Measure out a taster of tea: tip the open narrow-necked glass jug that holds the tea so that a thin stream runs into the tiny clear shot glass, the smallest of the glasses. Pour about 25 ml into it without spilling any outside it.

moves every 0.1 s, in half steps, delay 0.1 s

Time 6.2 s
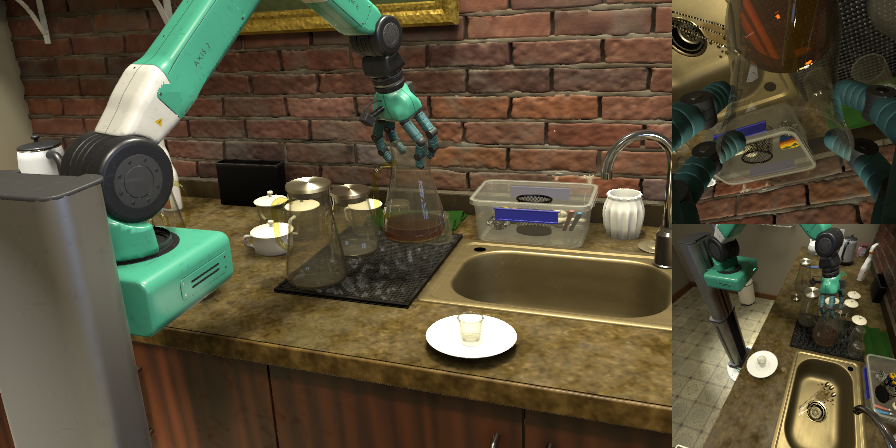C519 R528586599522595521431500572062t519461646i518539646m482536646r482464646e468488537

R521490387490480503500
R521488389482480505500
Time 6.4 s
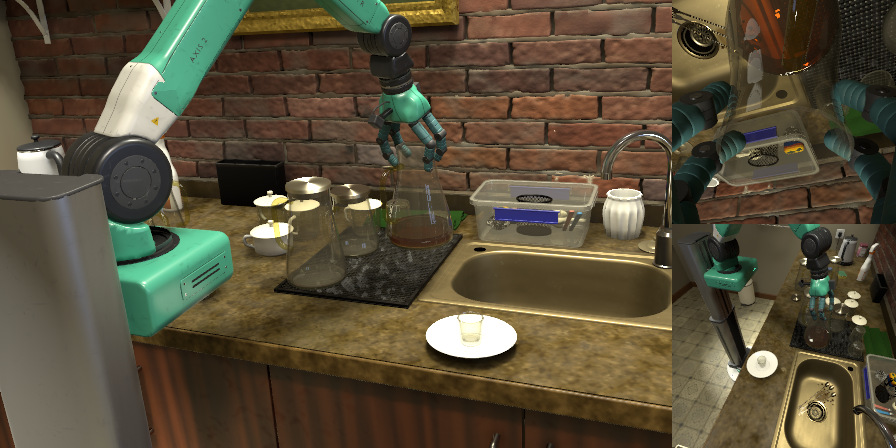C519 R531585585520595522425500566062t519461646i518539646m482536646r482464646e469484530

R520488392476480506500
R520488397472480503500
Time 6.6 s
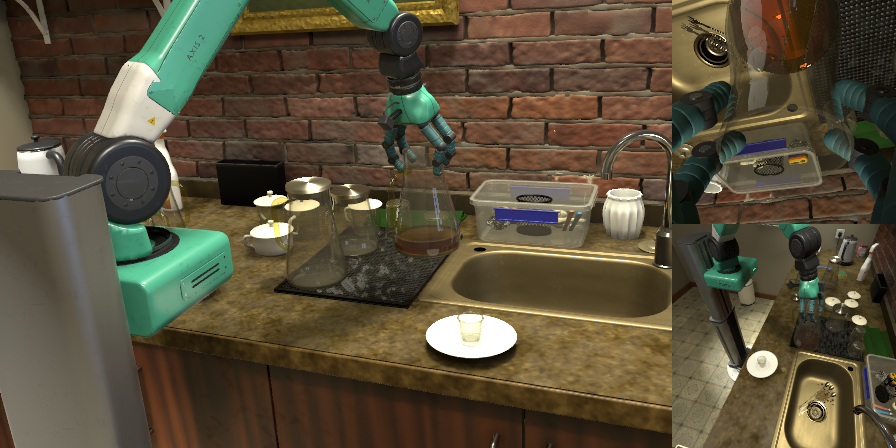C519 R533584574517597519420502560062t519461646i518539646m482536646r482464646e470482525

R519488404471482504500
R518490411468482503500
